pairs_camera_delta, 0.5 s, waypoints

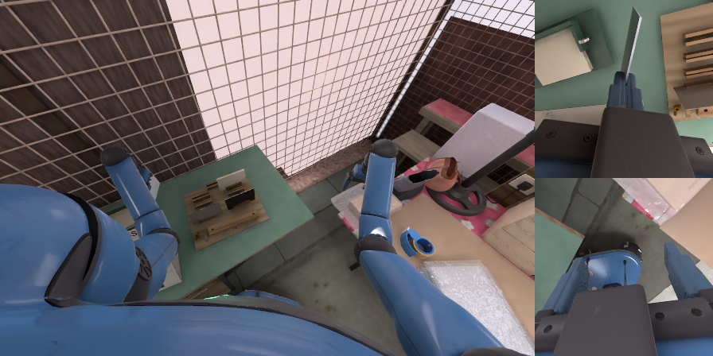R 369 46 806, 0 59 81, 97 19 -14, 94. L -502 42 818, -10 48 87, 99 2 10, 1. Base. Camera 903, 0 -59 -81

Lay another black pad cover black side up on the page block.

R: position x=+0 y=+0 z=+0 | L: position x=-120 y=+25 z=-10 rotation rx=-1.3 ry=+16.1 rz=+36.3 grip=-1 | base forward=+0 left=+0 turn_left=+0.0
